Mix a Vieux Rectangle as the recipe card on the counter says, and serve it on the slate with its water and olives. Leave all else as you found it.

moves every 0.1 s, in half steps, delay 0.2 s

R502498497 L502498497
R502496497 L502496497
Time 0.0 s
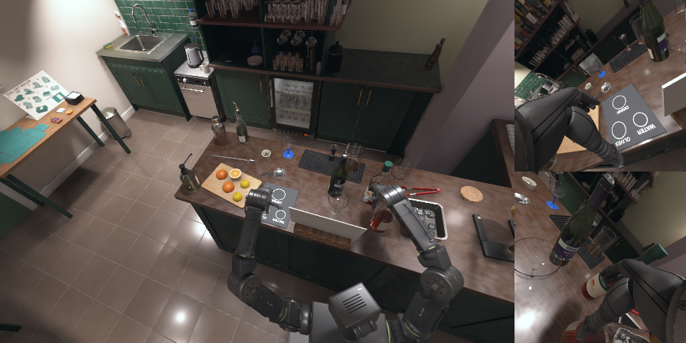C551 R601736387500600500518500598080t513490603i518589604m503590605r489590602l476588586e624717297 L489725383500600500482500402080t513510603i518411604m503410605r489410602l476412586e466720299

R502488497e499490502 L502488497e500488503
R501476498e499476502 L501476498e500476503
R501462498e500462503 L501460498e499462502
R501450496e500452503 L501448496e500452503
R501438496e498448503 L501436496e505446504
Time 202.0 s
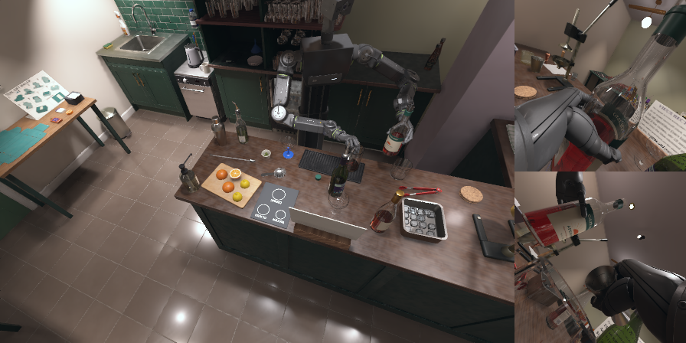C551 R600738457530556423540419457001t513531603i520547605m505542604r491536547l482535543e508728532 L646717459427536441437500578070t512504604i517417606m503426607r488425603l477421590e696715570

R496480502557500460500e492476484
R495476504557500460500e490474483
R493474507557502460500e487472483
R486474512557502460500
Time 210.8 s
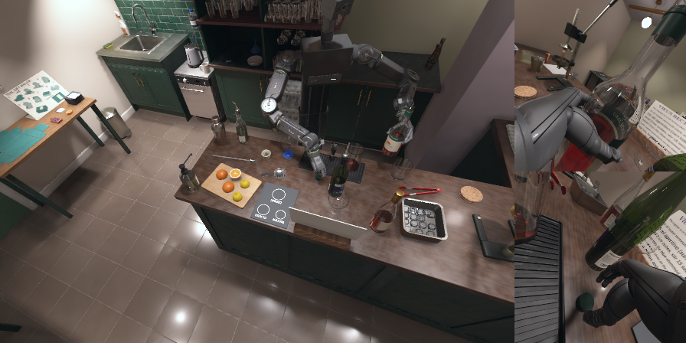C551 R558771453501600500542500409050t512508604i520570606m505571605r491534555l482533550e495711526 L646717459427536441437500578070t512504604i516417606m503426607r488425603l477421590e696715570

L496494505
hold
hold
hold
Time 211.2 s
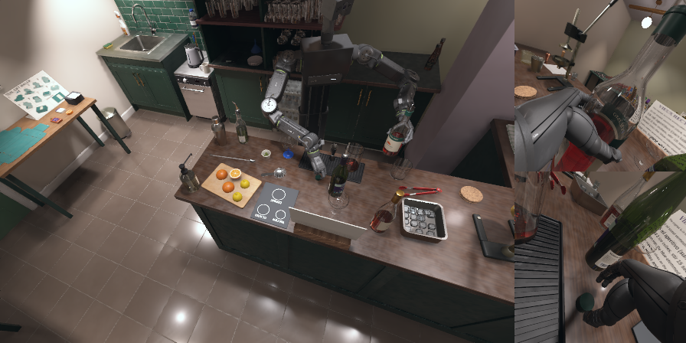C551 R558772453501600500542500409050t512508604i520570606m505571605r491534555l482533550e495711526 L646717459427536441437500578070t512504604i516417606m503426607r488425603l477421590e696715570

R498508503
R496520505499500502500
R496536505
R496544505t500504500i500498500m500497500 Lt506442490
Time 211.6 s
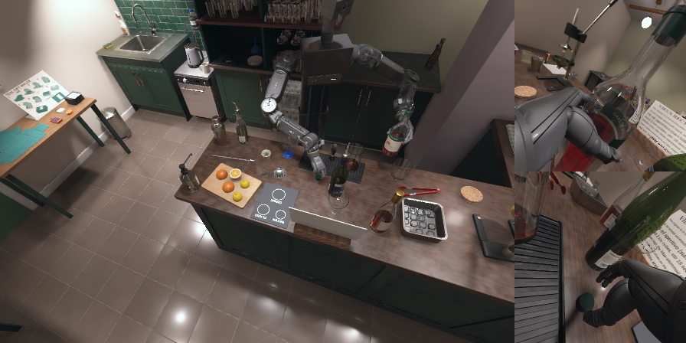C551 R558772453501600500542500409050t512508604i520570606m505571605r491534555l482533550e495712526 L646717459427536441437500578070t512504604i516417606m503426607r488425603l477421590e696715570

R496544505t500506500i500495500m500495500
R496536505m500495500
R498520503t500505500i500495500m500495500
Rt500504500i500495500m500495500
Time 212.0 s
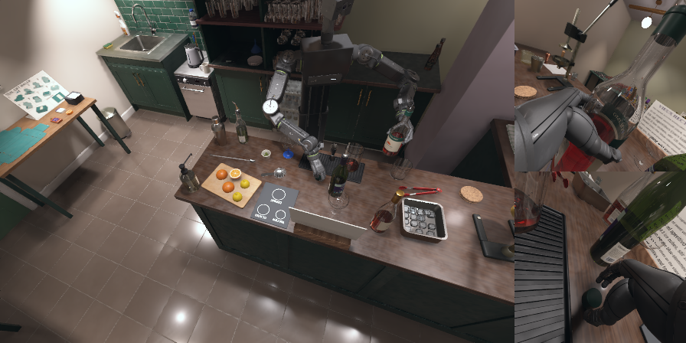C551 R558779453500600500542500409043t513512604i520567606m505568605r491534555l482533550e497715527 L646717459427536441437500578070t512504604i516417606m503426607r488425603l477421590e696715570

Rt500504500i500495500m500495500
Rt500503500i500494500m500495500
Rt500504500i500494500m500495500
Ri500494500m500495500
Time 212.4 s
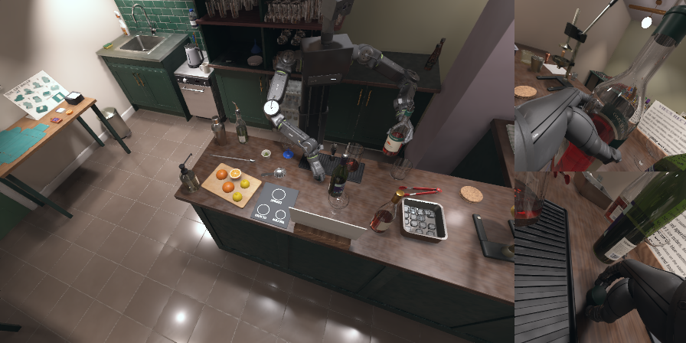C551 R558781453500600500542500409032t513516604i520561606m505562605r491534555l482533550e498716527 L646717459427536441437500578070t512504604i516417606m503426607r488425603l477421590e696715570

Rt500499500i500494500m500495500
Rt500503499i500498499m500499499
Rt501509499i499497499m500498499r500500499l501500498
Rt501516497i499497498m500497498r500500497
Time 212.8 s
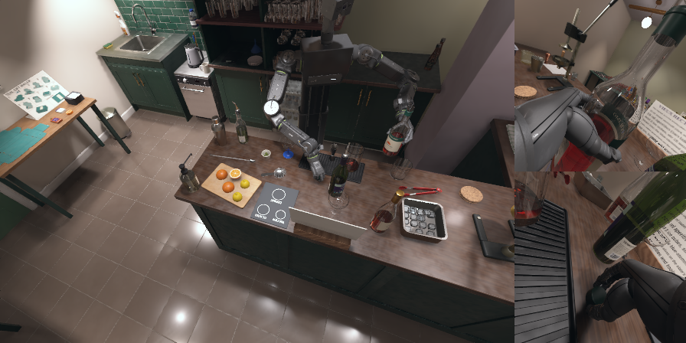C551 R558781453500600500542500409028t512516605i520556606m505557606r491534555l482533550e498715527 L646717459427536441437500578070t512504604i516417606m503426607r488425603l477421590e696715570

Rt501513497m500496498
Rt501513497i499493498m500493498l501500498
Rt501511498r500500498l501500498
Rr500500498
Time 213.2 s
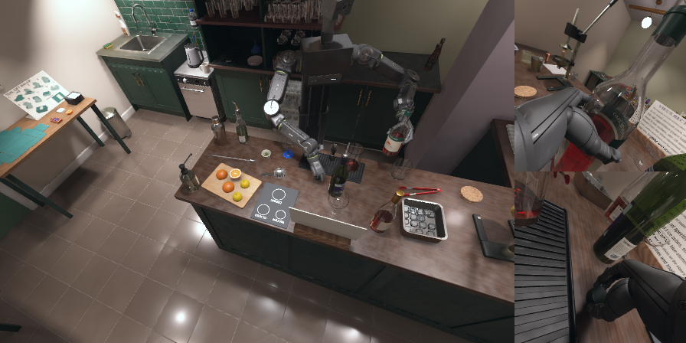C551 R558781453500600500542500409026t513519604i520557605m505558605r491533553l482533548e498715527 L646717459427536441437500578070t512504604i516417606m503426607r488425603l477421590e696715570

Rt501512498r500500498l500500498
hold
Rt501513497m500494498r500500498l500500498
hold
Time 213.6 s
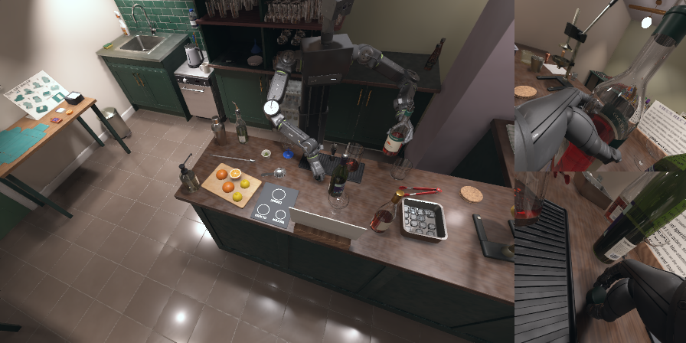C551 R558781453500600500542500409026t513518605i520556605m505557605r492533551l482533546e498715527 L646717459427536441437500578070t512504604i516417606m503426607r488425603l477421590e696715570

hold
hold
R498486503r500501499l500501499 L490498500498502496500
R499470504 L480502493493504490500
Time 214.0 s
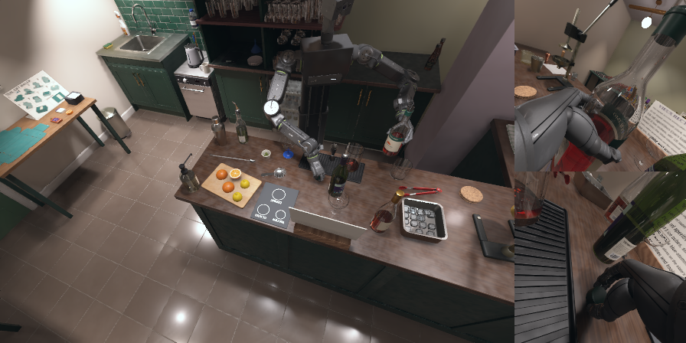C551 R558781453500600500542500409026t513518604i520556605m505557605r492533549l482533544e498715527 L646717459427536441437500578070t512504604i516417606m503426607r488425603l477421590e696715570

R501444506498502496500 L462508480487510481500
R509420509496504492500e478474496 L446514466481516469500
R518394516490512483500r500501499l500501499e466472503 L430520454475522460500
R524374525484518474500e457478511 L418526446470526453500
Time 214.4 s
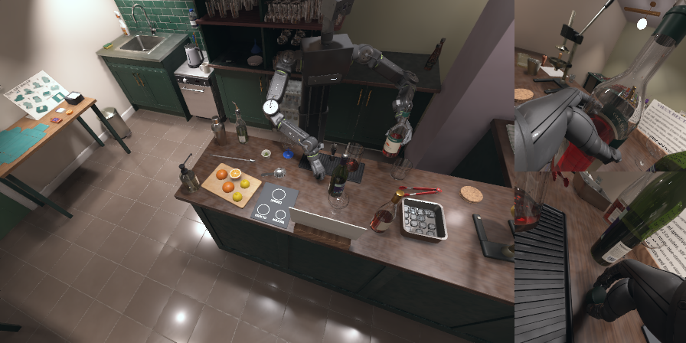C551 R558776453501600499541499409026t513518604i520556605m505557605r492534548l482534544e495713527 L642719456428538442440508580070t512504604i516418606m503426607r488425603l477421590e692718566

R524360535479524468500e451486519 L411528443466528448500
R518354540475526462500e450492525 L406528442464528447500
R510352544475526460500i500494499r499501499 L406528442464528447500
R504352545475526457500 L408528443464528447500
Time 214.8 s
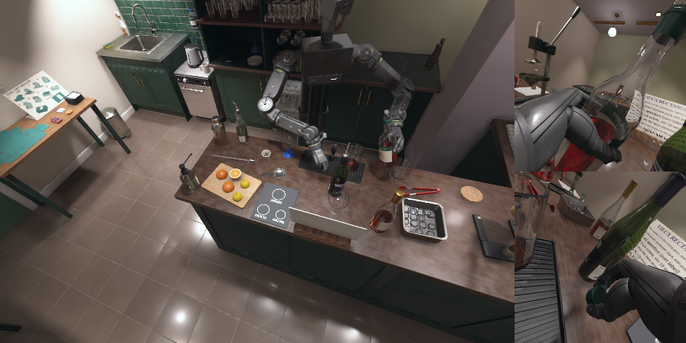C551 R563755456514598489531485406026t513518604i520556605m505557605r492535547l482535543e487710530 L629724446430547445458536584070t512504604i516418606m503426607r488425603l477421590e684722555

R504352545475526457500 L416524446468526449500
R509354541473528456500 L425520453471522454500
R525358533470528453500e508514503 L443514466479518465500t503442490i502527501r500504500
R543364526469528450500e533520489 L462508480485512477500
